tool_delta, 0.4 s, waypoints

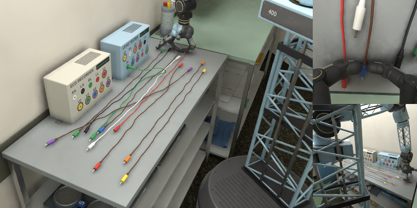R 165 787 1637, 0 99 13, -93 -5 36, 8, tips 0 -17 157, 30 125 157, 0 14 160, -30 124 157. Base. Camera 790, 2 57 82, 100 -4 0

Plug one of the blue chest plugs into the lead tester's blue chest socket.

R501500503499500501492t500520488i500492507m500467476r500492506 B500500500
